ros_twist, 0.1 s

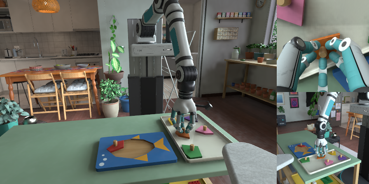R 608 131 35, 0 -1 -100, 19 -98 1, 27, tips 0 -21 147, 20 -7 147, 12 17 147, -13 17 147, -20 -6 147. Base. Camera 1299 -79 416, -96 1 -28, 2 100 -3

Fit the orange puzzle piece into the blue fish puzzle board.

twist: {linear: {x: -0.003, y: 0.002, z: -0.012}, angular: {x: 0.00, y: 0.00, z: 0.00}}
gripper: {position: 0.016}
thumb: {thumb_x: 0.000, thumb_y: -0.017, thumb_z: 0.002}
index: {index_x: 0.011, index_y: -0.004, index_z: 0.005}
middle: {middle_x: -0.021, middle_y: -0.024, middle_z: 0.004}
ring: {ring_x: 0.018, ring_y: -0.010, ring_z: 0.001}
little: {little_x: -0.014, little_y: -0.005, little_z: 0.005}
cmd_vel: {linear: {x: 0.000, y: 0.000}, angular: {z: 0.00}}
